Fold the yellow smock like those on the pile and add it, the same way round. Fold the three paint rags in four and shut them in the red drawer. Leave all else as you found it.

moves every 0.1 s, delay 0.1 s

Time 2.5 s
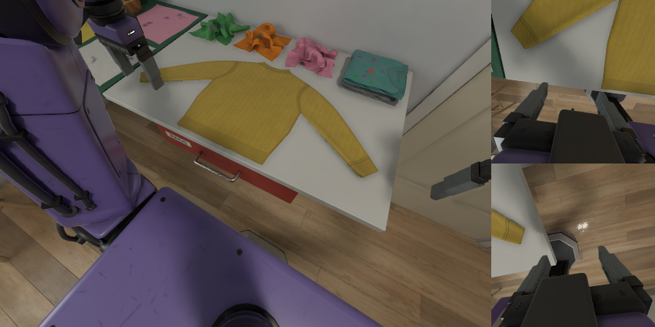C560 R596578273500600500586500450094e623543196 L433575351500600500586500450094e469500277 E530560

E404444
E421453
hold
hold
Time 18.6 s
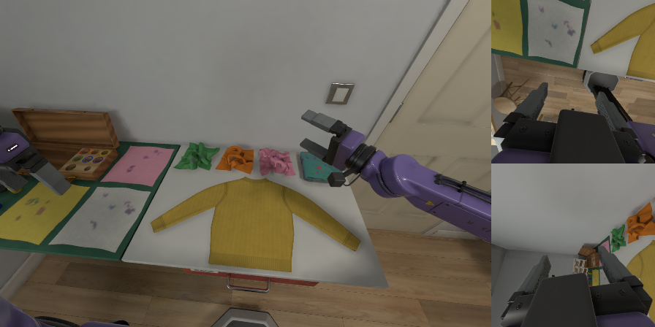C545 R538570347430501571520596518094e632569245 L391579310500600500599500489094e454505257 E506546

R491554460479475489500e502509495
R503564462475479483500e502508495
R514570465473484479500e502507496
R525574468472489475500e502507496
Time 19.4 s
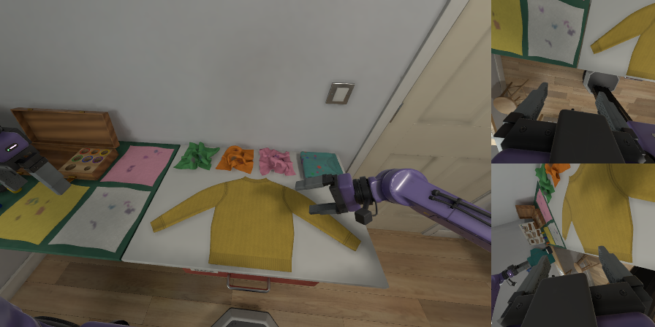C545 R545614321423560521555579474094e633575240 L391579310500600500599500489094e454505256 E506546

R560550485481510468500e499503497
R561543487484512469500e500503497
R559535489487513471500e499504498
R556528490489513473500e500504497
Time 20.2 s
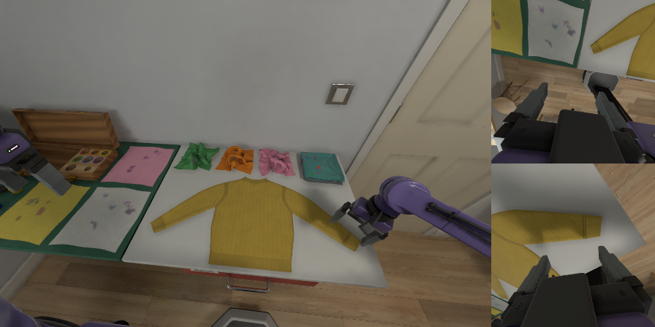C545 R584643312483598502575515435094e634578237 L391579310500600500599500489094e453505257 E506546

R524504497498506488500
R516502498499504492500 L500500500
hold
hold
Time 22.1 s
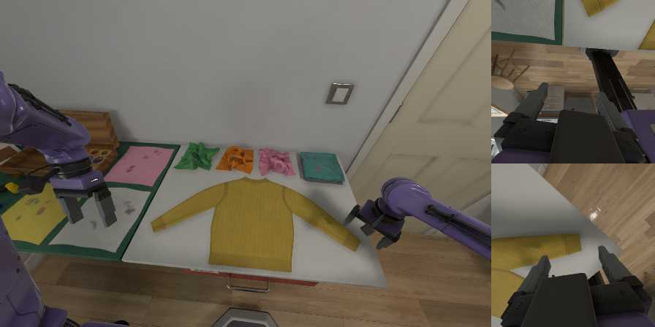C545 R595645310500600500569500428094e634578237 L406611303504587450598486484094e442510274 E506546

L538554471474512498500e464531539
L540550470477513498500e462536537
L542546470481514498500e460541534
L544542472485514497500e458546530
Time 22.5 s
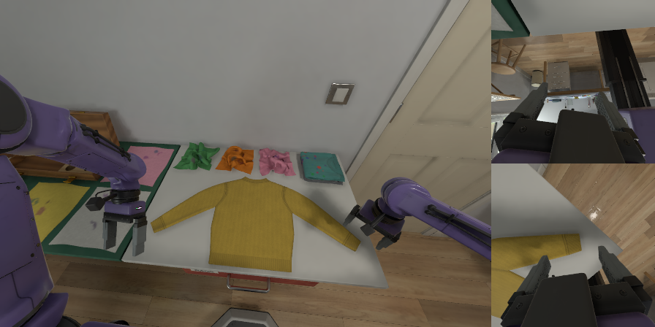C545 R595645310500600500569500428094e634578237 L420631292495565425594478475094e429521288 E506546

L545538476491513496500e456550524
L545533482497510495500e455552517
L545528489503507495500e455554510
L543524497508502495500e455553502
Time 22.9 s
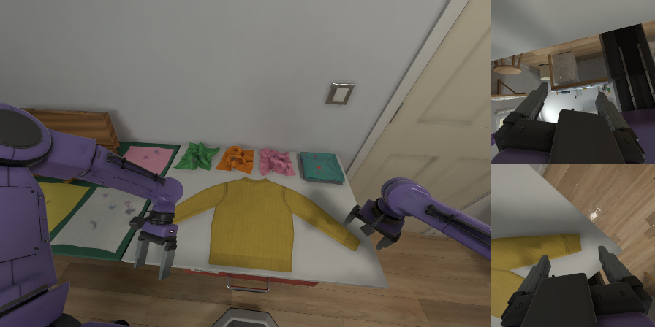C545 R595645310500600500569500428094e634578237 L437644284485557419588470463094e414539299 E506546

L540519506513496496500e455553494
L534515515516490497500e456550487
L528511524519485498500e457547480
L518508531521480500500e461543475
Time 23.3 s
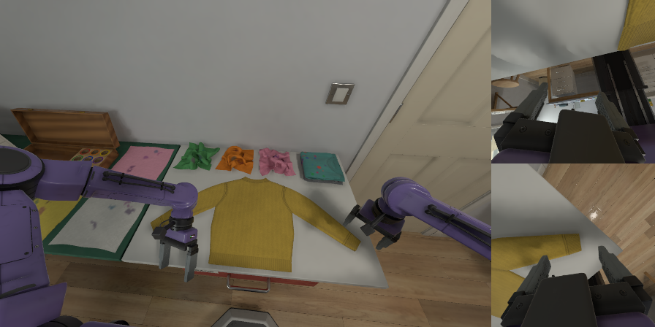C545 R595645310500600500569500428094e634578237 L451651286491569428589473463094e398558299 E506546

L508505538522475502500e461538468
L496503542522472504500e465532466
Re500500500 L484500545521469506500e469526463
Re500499500 L474498546520468508500e473519462
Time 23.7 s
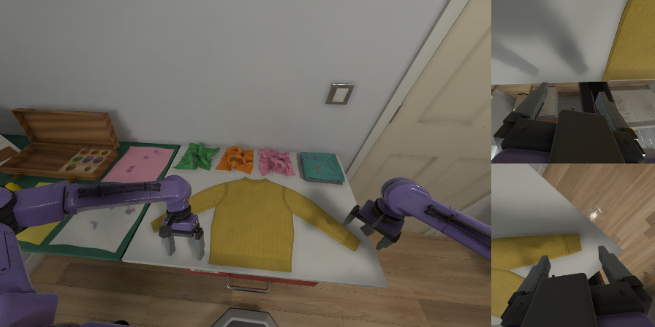C545 R595645310500600500569500428094e634578237 L453653300507586450598483486094e385573289 E506546

L465495544519468509500e477514462
Re499504500 L459493540518470510500e481509463
L455491535516472511500e483504466
L454490530515474511500e487501470
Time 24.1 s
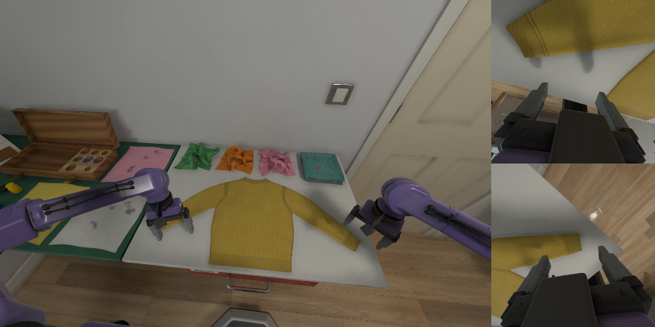C545 R595645310500600500569500428094e634578237 L440651316512596476597494523094e375578275 E506546

L456489525513477510500e490498474
L460489520511481509500e492498477
L466490515509484507500
L474492511507488506500
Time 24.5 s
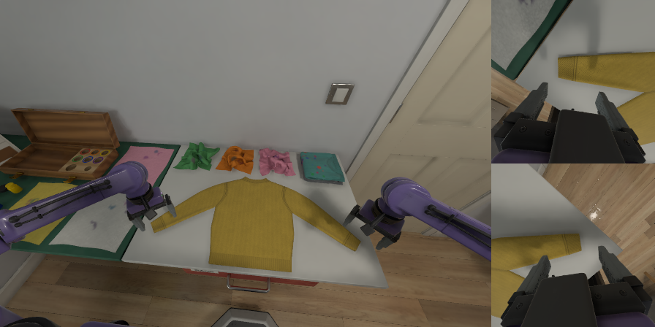C545 R595645310500600500569500428094e634578237 L424647326504600494587499549094e371578265 E506546

L482494507505492504500
L491496504
hold
hold
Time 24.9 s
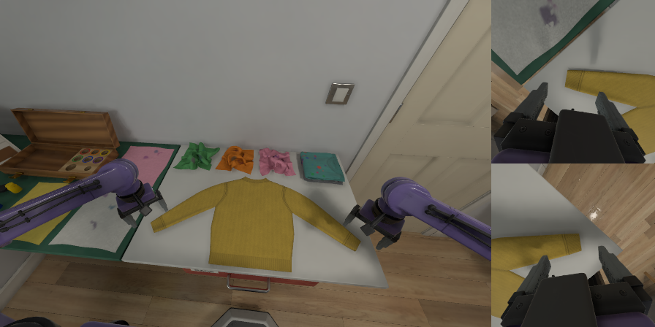C545 R595645310500600500569500428094e634578237 L418645328500600500582500557094e370577261 E506546

hold
R500506500500500500490 L500506500500500500490
R500512500500500500476 L500512500500500500476
R500518500 L500518499
R500520500500500500484 L500520500500500500484
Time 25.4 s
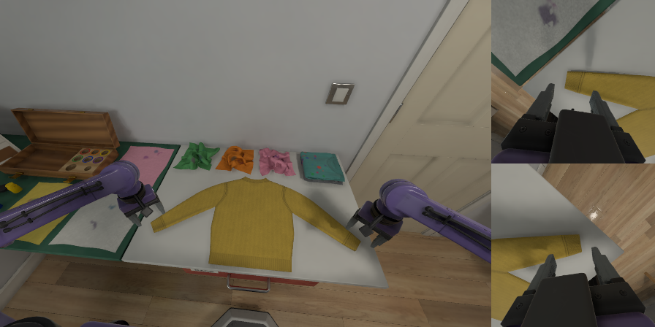C545 R595647310500600500569500428070e634579237 L418647328500600500582500557070e370577261 E506546

R500522500 L500522500
R500523500500500500492 L500523500500500500492
R500523500 L500523499
R500522500 L500522500
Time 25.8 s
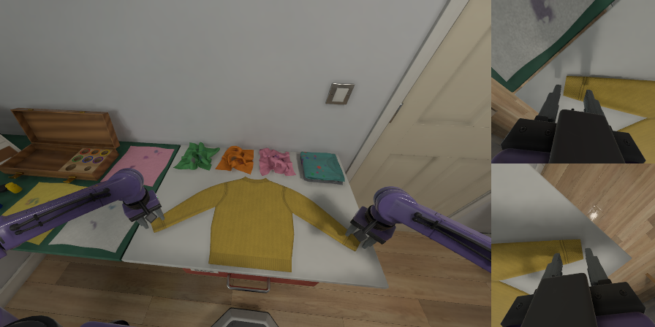C545 R595656310500600500569500428046e634580238 L418656328500600499582500557046e370579263 E506546

R500520499 L500520500
R500517499 L500517500
R500510500 L500510500
L500506499
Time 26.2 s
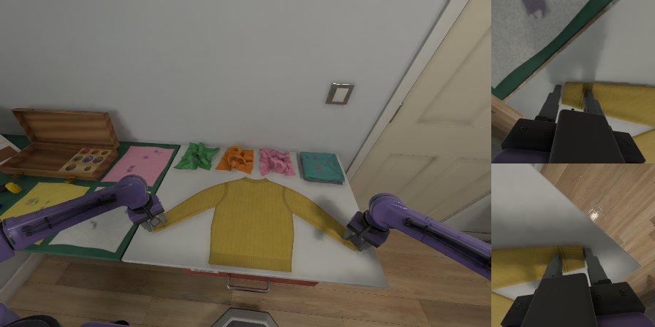C545 R595662311500600500569501428046e633582240 L418662329500600500582500557046e371580265 E506546

R500506500
L500506499499500501500
hold
hold
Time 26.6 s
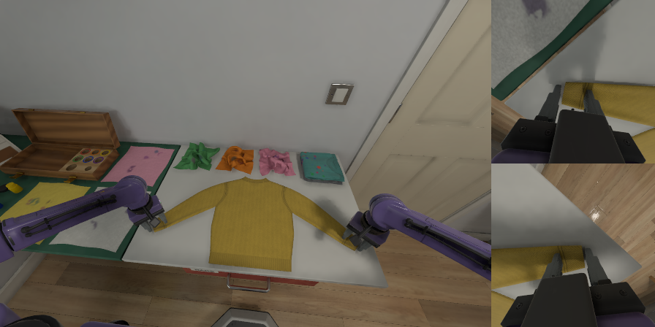C545 R595662311499600501569502428046e633582240 L418662329501600501582499557046e371580265 E506546

R500505500498500499497 L501505500498500501497
R499504501498500499492 L502504501498500501491
R499504501498500499491 L502504501
R499504501499500499490 L501504501499500501490
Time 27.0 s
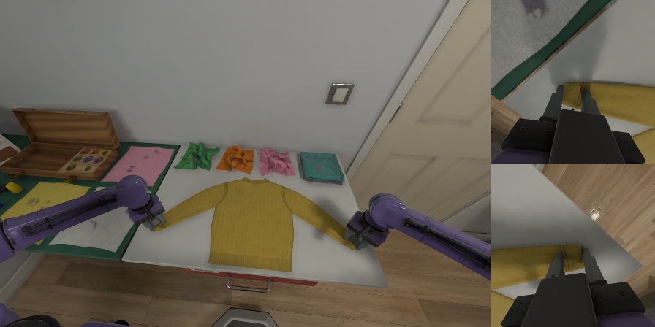C545 R594662311499600501569501428034e633582241 L419662329501600501582499557037e371580265 E506546

R499504502 L502504501
R499504502499500499495 L502504501499500501496
R498504502 L502504502
R499504502499500500492 L502504502499500500493
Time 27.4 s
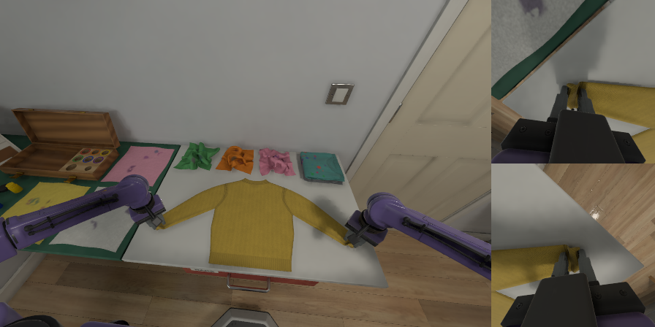C545 R594662312500600501569501428023e633582242 L419662329500600501582499557023e371580266 E506546

R498504503499500500500 L503504502
R498504502499500500495 L502504502499500501494
R498504503 L503504502
R498504502499500499496 L502504502499500501496
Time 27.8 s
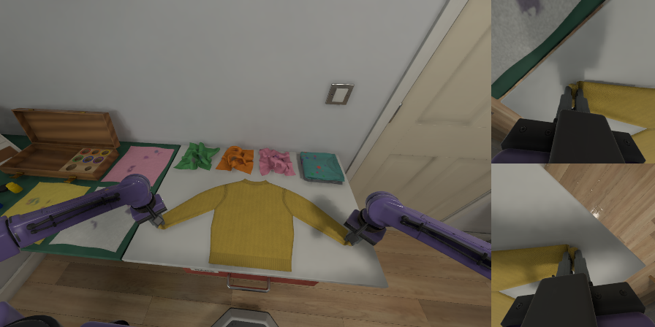C545 R593662312500600501569501428010e633582243 L420662330500600500582500557010e372581267 E506546

R498504502 L502504502500500500500e502505502
R498504502 L502504502
hold
hold
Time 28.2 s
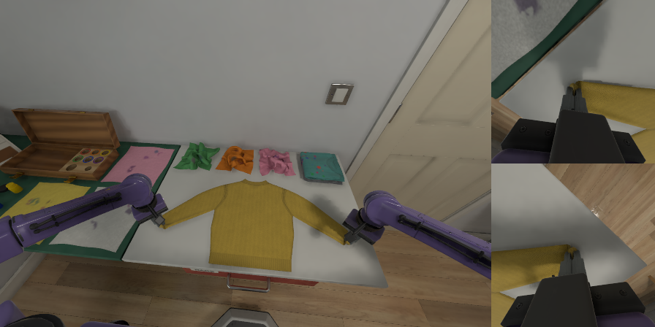C545 R593662313500600500570500428005e633583244 L421662330500600501582500557004e372582267 E506546

L501504501
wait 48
R497496501499497499500
R493487502499494498500
R489479503500491497500
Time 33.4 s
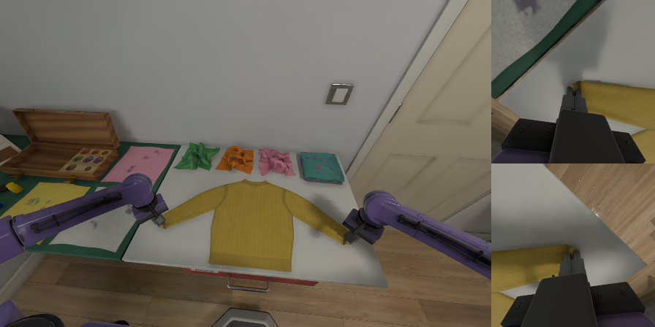C545 R592662313501600500570499429004e632583244 L421662331500600501582500557004e372582268 E506546

R487475503500490496500
R484473501499489496500
R482472502499488496500
R478472503499487496500e495499516
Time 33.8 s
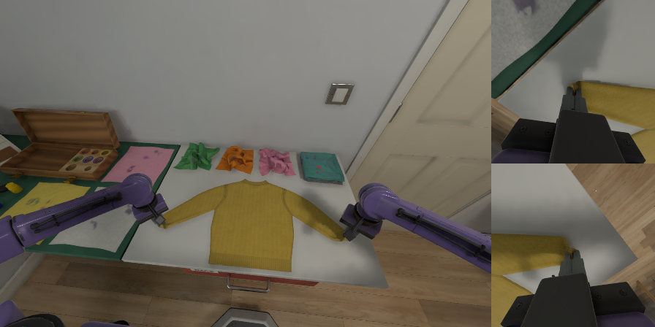C545 R588653313505600500578496438004e632581246 L421662330500600501582500557004e372582267 E506546

R475473504499487496500
R471473503499487495500
R468473504499487495500
R464475504499486495500
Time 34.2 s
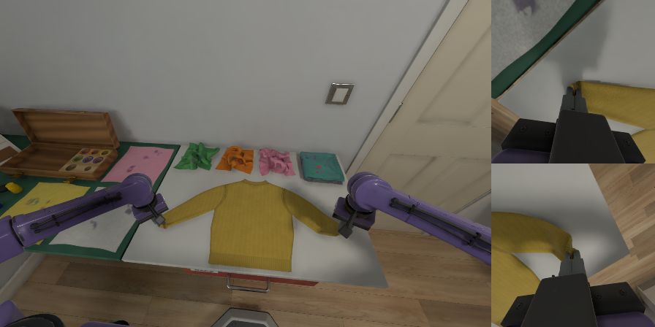C545 R579643314510599500587491452004e630580253 L421662330500600501582500557004e372582267 E506546

R462477505499485495500e482495535
R459480505499485495500
R456484505499485495500
R454488505499485494500
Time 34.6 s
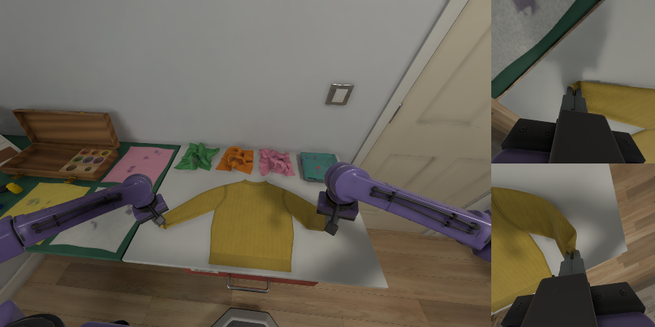C545 R565635316516599502594485469004e624578265 L421663330500600501582500557004e372582267 E506546

R453491506500484494500e466492541
R452495506500484495500e463496538
R452499505499484495500e461500536
R454504505499485495500
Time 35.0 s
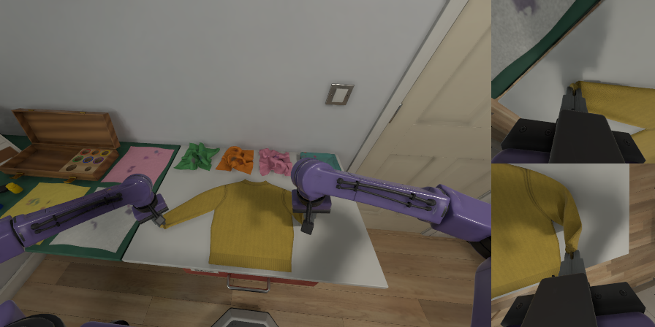C545 R548630318523597505597478488004e612575280 L421662330500600501582500557004e372582267 E506546

R455508505499485495500
R457512505500485495500e459506524
R458515505500484495500e461511520
R462519504500485496500e463516516
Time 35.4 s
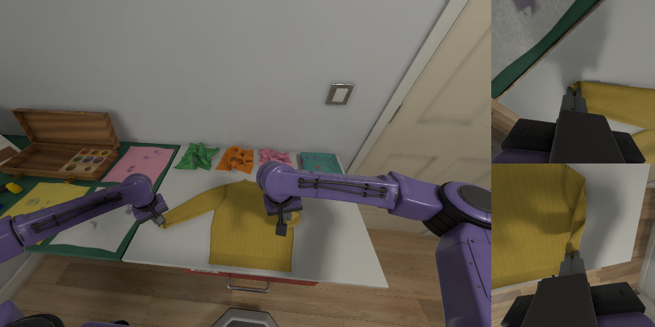C545 R532632320528595509595471507004e596575292 L421662330500600501582500557004e372582267 E506546

R465521504500486496500e463517513
R469524504499486496500
R472524504499486496500
R476526503500487496500
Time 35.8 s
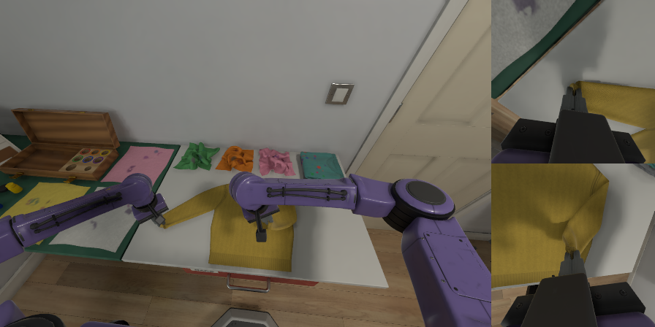C545 R518640321532594514591465524004e582580297 L421662330500600501582500557004e372582267 E506546

R479527503500487496500e476521502
R482526503500488497500e480522500
R485525503500489497500e484523498
R489524502500490497500e487521497
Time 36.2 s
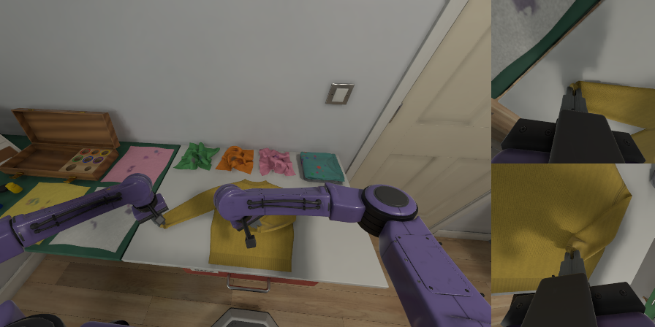C545 R511648322535592518584461537004e573587298 L421662330500600501582500557004e372582267 E506546

R491522501500491497500e489518497
R494515501500493498500
hold
hold
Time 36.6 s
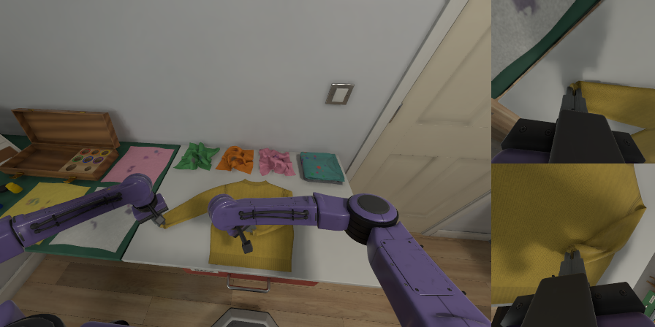C545 R507656322536591522577458547004e569594298 L421662330500600501582500557004e372582267 E506546

hold
hold
hold
R500501501
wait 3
R499500501500500500515
hold
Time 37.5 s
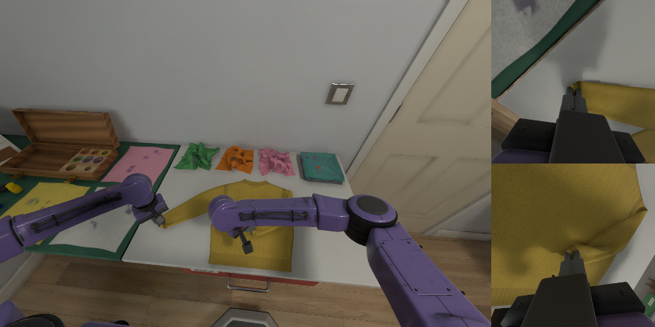C545 R506657322536591523576458549004e569594297 L421662330500600501582500557004e372582267 E506546

hold
hold
hold
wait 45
R500500501500500500517
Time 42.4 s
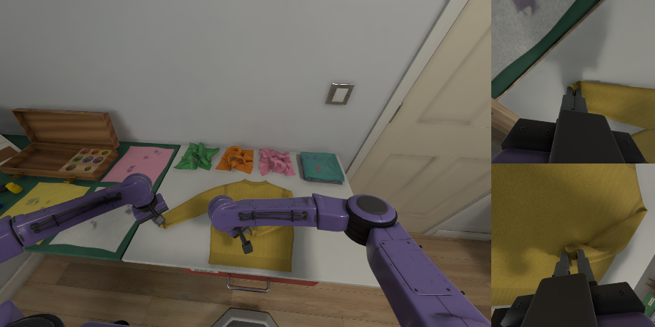C545 R506657323536591523576458549019e569594297 L421662330500600501582500557004e372582267 E506546

hold
R499497501500500500504
R493490499
R486481497500500500503
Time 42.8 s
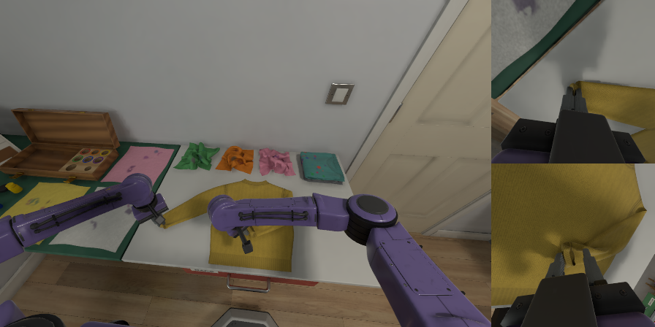C545 R506656323536591523576458549038e569594298 L421662330500600501582500557004e372582267 E506546

R481475497e485485504
R482473498499501500500
R486477499499502501500
R492481499499503502503
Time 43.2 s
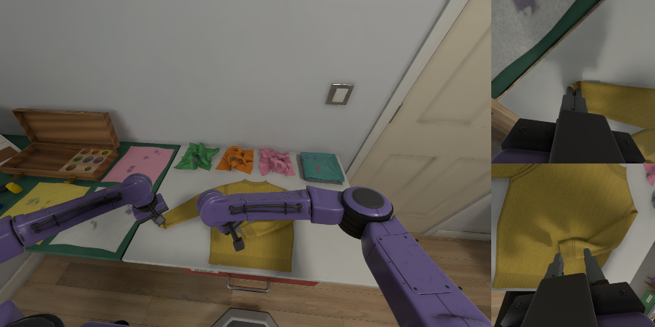C545 R501649322536591523577458549041e564589299 L421662330500600501582500557004e372582267 E506546

R498486500499506504500
R502488501499508505500
R506489503498510506500e513497500
R509489505498510507500
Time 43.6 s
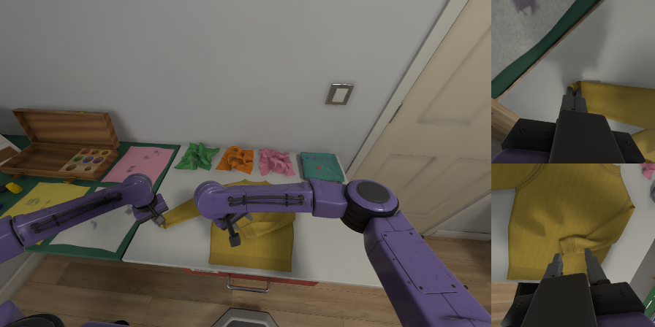C545 R499642321532593519582462543044e564584300 L421662330500600501582500557004e372582267 E506546

R513490507498511507500
R517491508498511507503
R522491510498511507500
R527491512498511507500e533501494
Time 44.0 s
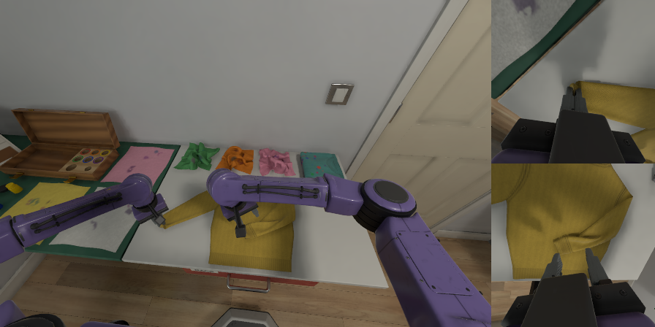C545 R504638323526596513590471531047e571583299 L421662330500600501582500557004e372582267 E506546

R532492514498512508500e535503492
R537494516498512507500e538505489
R542495518498511507500e541503486
R546495519498510507503e541505483
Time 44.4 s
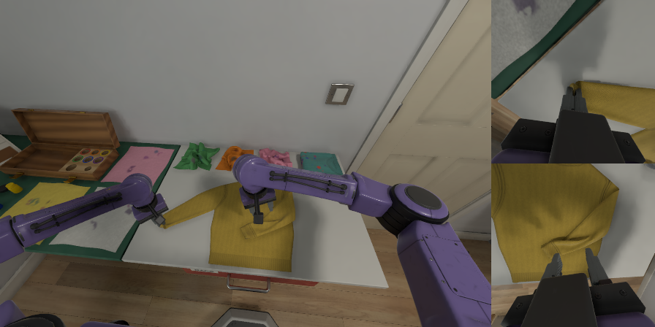C545 R517635328518598508597481518047e584583296 L421662330500600501582500557004e372582267 E506546

R550496520498510507500e540504481
R553496521498510506500e538504479
R556498522498510506500e535504478
R557498522498509506500e533502477
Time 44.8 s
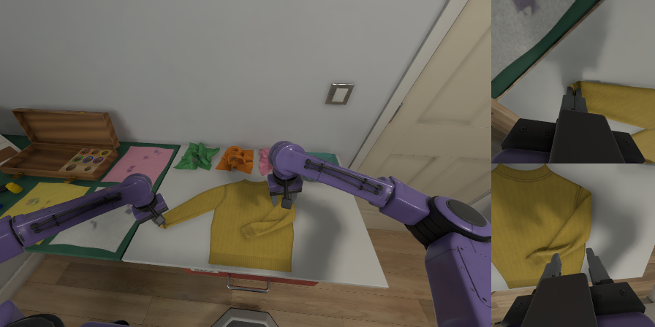C545 R535633335510599504599490506050e599585289 L421662330500600501582500557004e372582267 E506546

R558499522498509505500e528504478
R558499522498508504503e524504479
R555500521499507504500
R550500519499506504500
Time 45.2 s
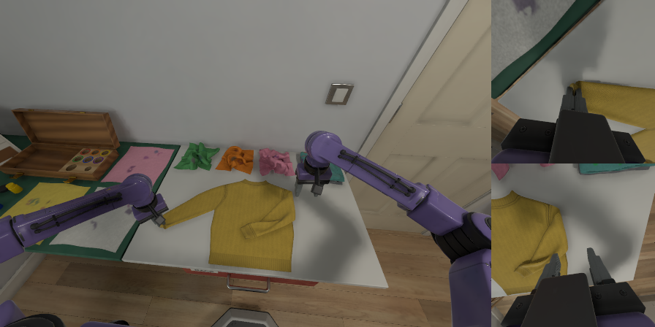C545 R557633343503600500600497495053e610586281 L421662330500600501582500557004e372582267 E506546

R534500513
R516500506500502501500
hold
hold
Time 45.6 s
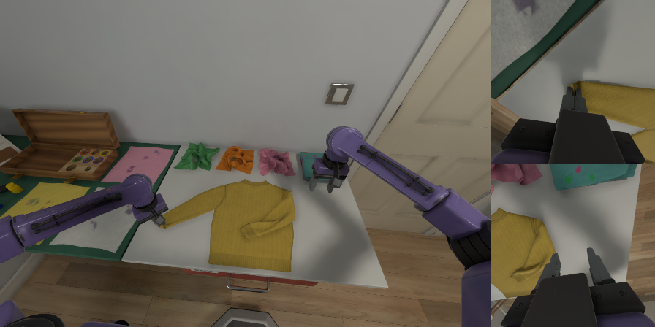C545 R568633347499600500600501491053e614586277 L421662330500600501582500557004e372582267 E506546

hold
hold
L502495499499504501500
L505485499500507502500
L509476499500510503500
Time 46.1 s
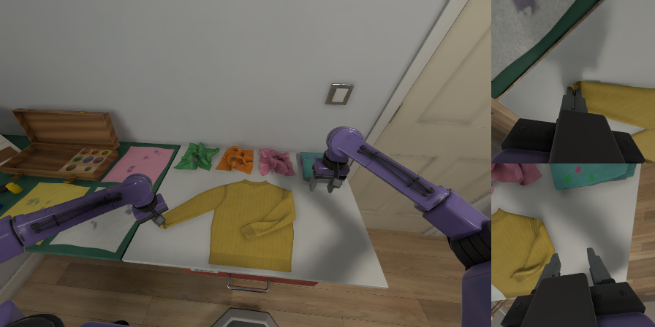C545 R568633347500600500600500490053e614586277 L421662330500600500583500556004e372582267 E506546

L511471498501511504500
L514469496500512504500
R499500500 L515468496500512504500
L518468496500512504500
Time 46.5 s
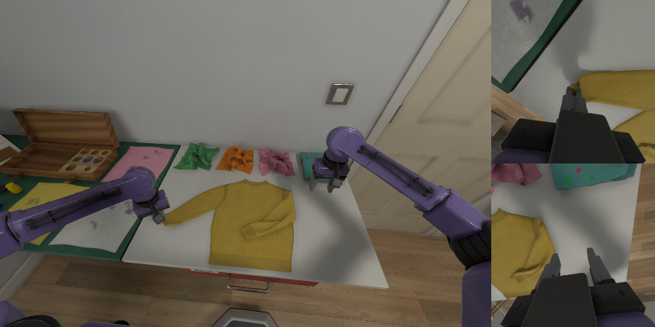C545 R568633347500600500600500490053e614586277 L425652329496600501589503545004e372580268 E506546

L520469496500513504500
L524469495501514505500e507501515
L527469495501514505500e510500520
R501500500 L531471494500515505500
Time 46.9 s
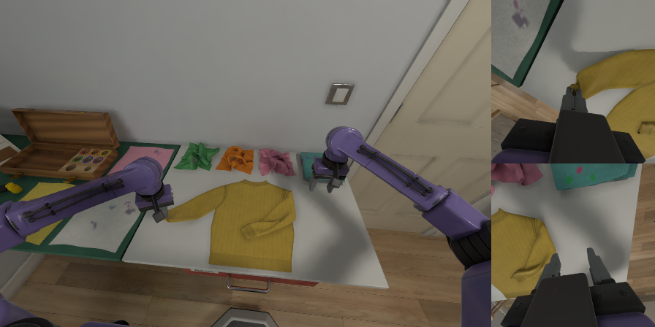C545 R568633347500600500600500490053e614586277 L432641328491600503595508529004e374579271 E506546

R501500500 L533473494500515505500
L536476493500516505500
L538478492501516505500
L540481492501516505500
